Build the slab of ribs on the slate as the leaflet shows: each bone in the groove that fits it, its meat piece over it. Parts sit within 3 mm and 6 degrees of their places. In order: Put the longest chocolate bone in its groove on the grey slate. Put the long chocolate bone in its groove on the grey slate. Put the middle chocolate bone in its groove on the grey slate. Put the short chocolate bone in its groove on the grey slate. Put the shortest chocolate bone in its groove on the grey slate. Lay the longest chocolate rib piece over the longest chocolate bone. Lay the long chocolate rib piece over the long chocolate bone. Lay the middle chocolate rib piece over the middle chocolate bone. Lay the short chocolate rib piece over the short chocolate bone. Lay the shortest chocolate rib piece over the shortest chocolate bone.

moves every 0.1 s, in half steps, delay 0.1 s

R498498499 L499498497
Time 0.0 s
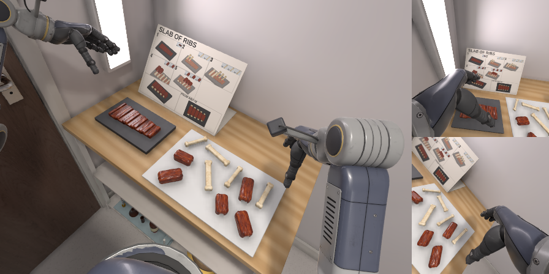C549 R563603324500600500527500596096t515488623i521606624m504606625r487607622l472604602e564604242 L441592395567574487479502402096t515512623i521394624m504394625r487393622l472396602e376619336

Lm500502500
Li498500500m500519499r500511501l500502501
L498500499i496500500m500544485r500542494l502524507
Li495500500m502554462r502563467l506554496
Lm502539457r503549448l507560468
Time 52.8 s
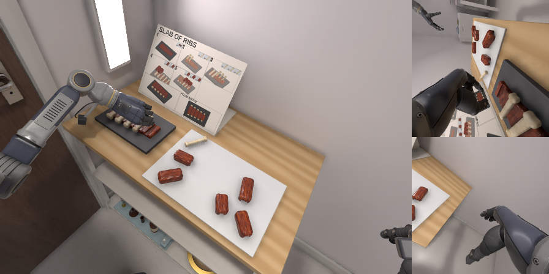C549 R596603271500600500556501583096t515488623i521606624m504606625r487607622l472604602e571604193 L474644389550571550427503569009t516470624i516436626m507456570r490460561l478461556e393631324

L602496478497534501500m500501504r500500504l500500502e547470561
L602506478499532502500e557472554
L599516479500532500500m499499502r500500502l500500502e566472549
L585532481500530500500t499500500r500500501
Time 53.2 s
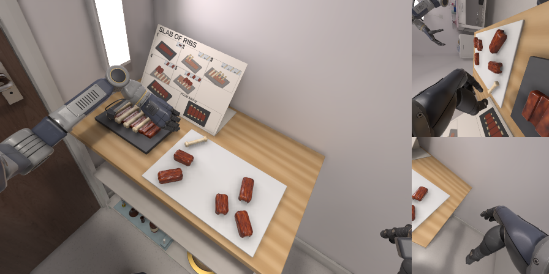C549 R596603271500600500556501583096t515488623i521606624m504606625r487607622l472604602e571604193 L497646384560572534447503585009t516470624i515436626m507457574r490460566l478460558e405625336

L566544485499526502500l501500501
L537542490500514500500l501501501
L512530497
L498516499
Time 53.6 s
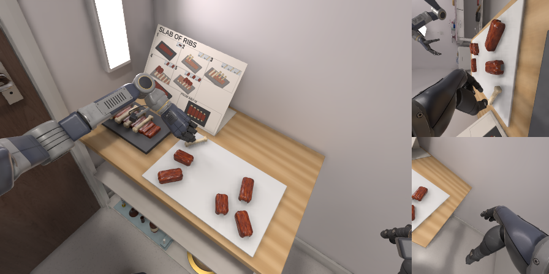C549 R597603271500600500556501583096t515488623i521606624m504606625r487607622l472604602e571604193 L507654382563573527458504591009t515471624i515436626m506456574r490460566l479461559e414623339

L496504498500500500500
hold
hold
L498504499t500502500i500498499
L498512499
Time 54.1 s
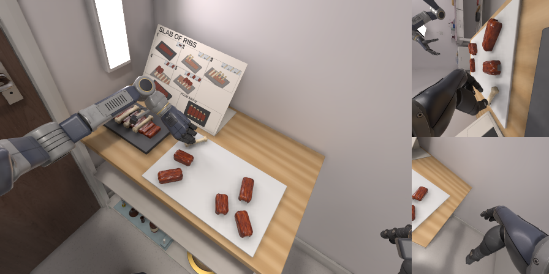C549 R596603271500600500556501583096t515488623i521606624m504606625r487607622l472604602e571604193 L507655382563573527458504591009t515471624i515436626m506456574r490460566l479461560e414624339

L498524499i500498500
L498532499
L499526497
L499516497
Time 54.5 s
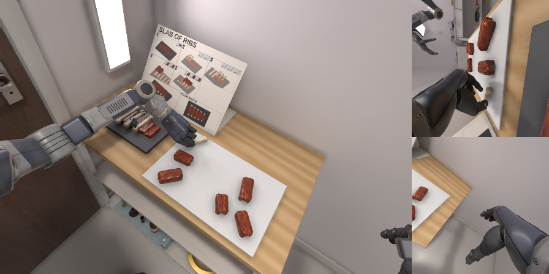C549 R596603271500600500556501583096t515488623i521606624m504606625r487607622l472604602e571604193 L507661382563573527458504591012t515472624i515434625m506456574r490460566l479461560e416625338

L498506499
hold
hold
Lt500496500i500504500
Li500505500
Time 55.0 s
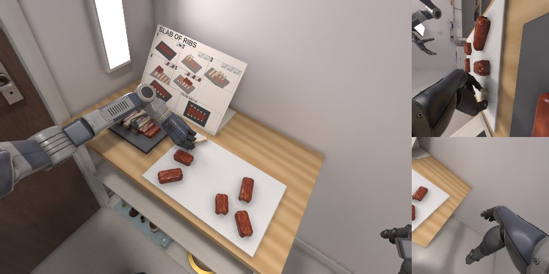C549 R596603271500600500556501583096t515488623i521606624m504606625r487607622l472604602e571604193 L507663382563573527458504591011t515472624i515435626m506456574r490460566l479461560e416625337

Lt500496500i500505500
Lt500497500i500505500
Lt500497500i500505500
Lt500497500i501506500
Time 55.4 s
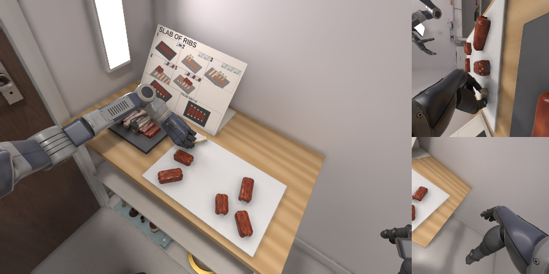C549 R596603271500600500556501583096t515488623i521606624m504606625r487607622l472604602e571604193 L507662382563573527458503591003t515467624i516441626m506456574r490460566l479461560e416625337

L498500499t500497500i501506500
Li501505498
Lt501489496i502512495m500500497r500500498l500499498
L498500499t502482493i503518492r500500497l501500497
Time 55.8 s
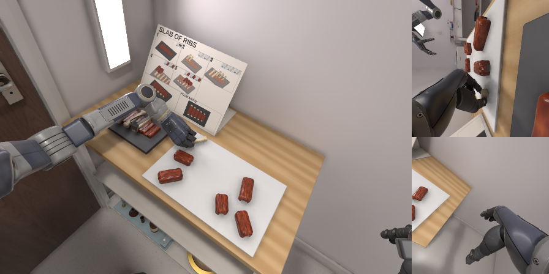C549 R596603271500600500556501583096t515488623i521606624m504606625r487607622l472604602e571604193 L507663382563573527458503591001t515466624i516444625m506456573r490460566l479461559e416625337

Lt502480492i503518492m501500497r500500497l501500497
Li503519492m501500497r500500497l501500497
Lt503481493m500500497r500500497
Lm500500497r500500497l500500498
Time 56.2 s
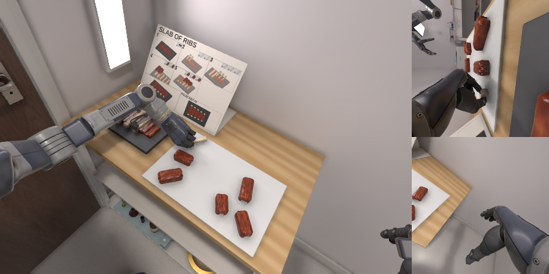C549 R596603271500600500556501583096t515488623i521606624m504606625r487607622l472604602e571604193 L507663382563573527458503591000t515465624i516444625m507456569r491460562l479461555e416625337

Lm500500497r500500497l500500498
L498496499
L498488499m500500497r500499497l500499498
L496472498
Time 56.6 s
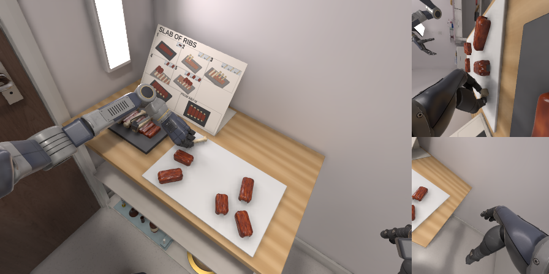C549 R596603271500600500556501583096t515488623i521606624m504606625r487607622l472604602e571604193 L507662382563573527458504591000t515465624i516444625m507456567r491460559l479461553e416625337

L485450500500498500500m500500497e483486510
L471432502499492502500m500499498r499499499l500499499e468486508
L446432504498480504500e452498494
L424442508498472505500e439508479
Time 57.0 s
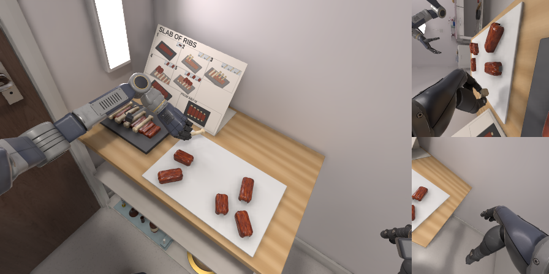C549 R596603271500600500556501583096t515488623i521606624m504606625r487607622l472604602e571604193 L502651382561574529453503588000t515465624i516444625m507455563r490459557l479459552e411623338

L411460508496468505500r500498499l500499499e438514468
L404478510496466505500e442518459
L404494510496464505500e447522452
L410510510496464505500e457526450
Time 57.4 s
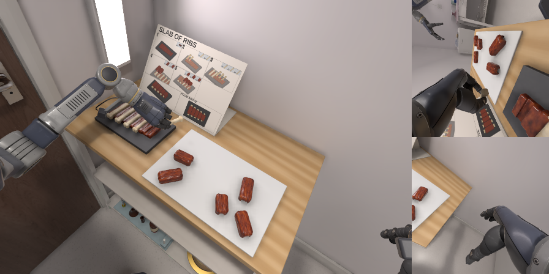C549 R596603271500600500556501583096t515488623i521606624m504606625r487607622l472604602e571604193 L479643386547577543430503571001t515465624i516444625m507455563r490457556l478458551e395628329

L423526510495468502500e470528449
L440538506497474503500
L464538502498486504500
L487528501499496502500
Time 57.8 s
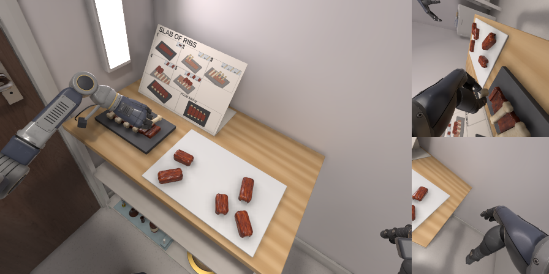C549 R596603271500600500556501583096t515488623i521606624m504606625r487607622l472604602e571604193 L466651387536579549417503556001t515465624i516444625m507455563r490457556l478458551e390634319

L497516501
hold
L499498497
hold
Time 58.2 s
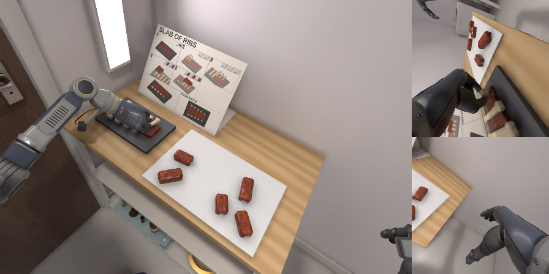C549 R596603271500600500556501583096t515488623i521606624m504606625r487607622l472604602e571604193 L466653388536579549417503556001t515465624i516444625m507455563r490457556l478458551e391634318

hold
hold
L501502498501498498500
L501506498502498496500
L499512497501496494500
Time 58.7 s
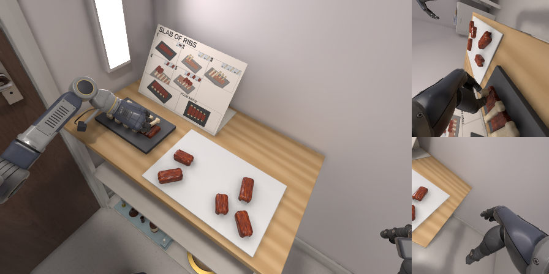C549 R596603271500600500556501583096t515488623i521606624m504606625r487607622l472604602e571604193 L466653388536579549417504555001t515465624i516444625m507455563r490457556l478458551e391635317

L499514497501496492500
L501512498
L499508497
L499504497t504481493
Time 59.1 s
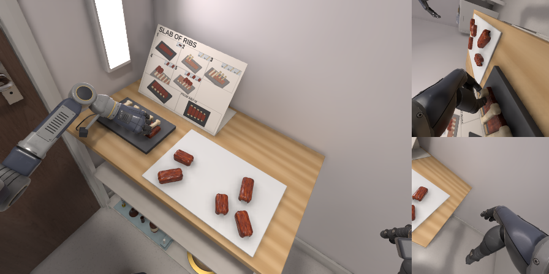C549 R596603271500600500556501583096t515488623i521606624m504606625r487607622l472604602e571604193 L466656387538577551416506554001t515465624i516444625m507455563r490457556l478458551e392637314

hold
hold
Lt502490497i502510497
Lt499500500i500500501
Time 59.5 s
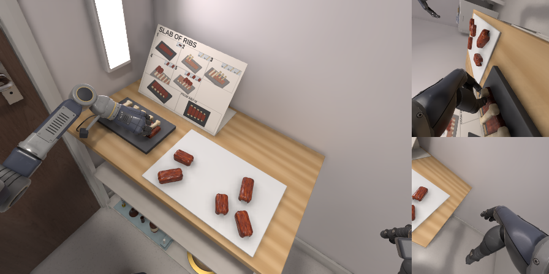C549 R596603271500600500556501583096t515488623i521606624m504606625r487607622l472604602e571604193 L466656387538577551416506554001t516465624i516444625m507455563r490457556l478458551e392637314

Lt500502500i500499500
Lt500503500i499498499
Lt500503500i499497499
hold
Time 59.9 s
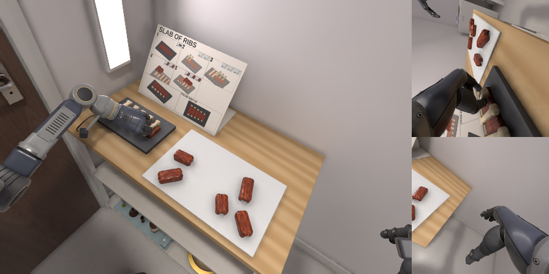C549 R596603271500600500556501583096t515488623i521606624m504606625r487607622l472604602e571604193 L466656387538577551416506554004t515468624i516442626m507455563r490457556l478458551e392637314

Li500497500m500500501
Li500497500m500499503r500501502l500501501
L498492499m500501507r500502506l501502505
L498480499m500501504r500501505l500502504
